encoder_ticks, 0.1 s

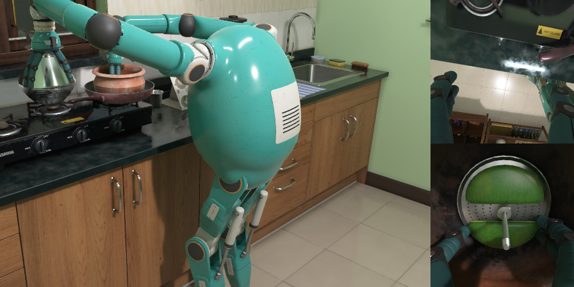R joints 108 14 -74 63 94 -87 -70, 488 127 181, 6 8 -100, -78 62 0, 96, tips 0 -57 146, 12 56 147, -12 56 147. L joints 34 112 -12 96 -67 99 -79, 353 509 298, 0 0 -100, 0 -100 0, 126, tips 0 75 145, 12 -74 147, -12 -74 147. Torso joints 474. Base. Camera -912 1399 661, 54 -76 -36, -81 -59 3
3272,2213,1211,2770,3112,1063,1247,96,0,-57,146,12,56,147,-12,56,147,2438,3323,1913,3140,1284,3172,1151,126,0,75,145,12,-74,147,-12,-74,147,474,0,0,2048

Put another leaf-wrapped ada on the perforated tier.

3272,2213,1214,2769,3113,1061,1229,81,0,-52,146,12,52,147,-12,52,147,2438,3324,1912,3141,1284,3171,1151,126,0,75,145,12,-74,147,-12,-74,147,474,0,0,2048
